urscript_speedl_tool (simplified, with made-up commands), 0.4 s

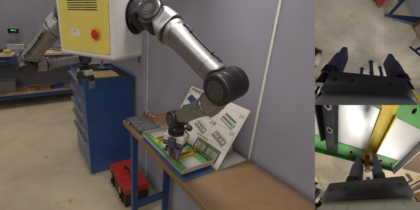R 94 562 883, 0 100 0, 86 0 -52, 26. L -445 415 1427, 0 100 0, 86 0 -52, 94. Base. Camera 625, 1 35 94, 100 -3 0

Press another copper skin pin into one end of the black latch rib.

right: speedl(in_tool([0.021, -0.021, -0.094, 0.00, 0.00, -0.07]), a=5)
right: rq_move(184)
left: speedl(in_tool([0.000, 0.000, 0.000, 0.00, 0.00, 0.00]), a=5)
left: rq_move(0)
set_base([0.000, 0.000, 0.000])
